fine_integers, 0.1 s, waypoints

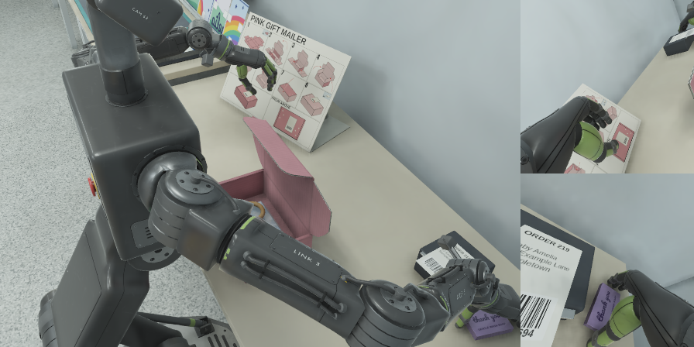R 594 -413 817, 3 0 -100, 97 -24 3, 96, tips 15 -12 123, 21 106 124, 4 106 126, -13 107 122, -28 104 103. L 433 343 1003, 28 -12 -95, -86 41 -31, 30, tips 15 -24 125, 21 -69 125, 4 -70 126, -12 -70 122, -28 -72 109. Base. Camera -76 -728 1733, 32 68 -66, 90 -43 -1
59400,-41251,81724,24550,19286,336,9600,1541,-1226,12297,2134,10556,12402,426,10625,12581,-1273,10672,12187,-2774,10358,10265,43260,34317,100276,-15739,24828,-3837,3040,1515,-2407,12456,2058,-6923,12503,398,-6971,12562,-1211,-6991,12153,-2763,-7200,10920,0,0,0

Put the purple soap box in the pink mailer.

59404,-41232,81767,24425,19427,256,9052,1541,-176,12397,2134,9556,12502,426,9925,12481,-1273,9972,12187,-2774,9758,10565,43242,34312,100276,-15838,24869,-3841,3026,1536,-2419,12386,2055,-6942,12507,401,-6957,12540,-1214,-6985,12156,-2762,-7183,10919,-35,5,0
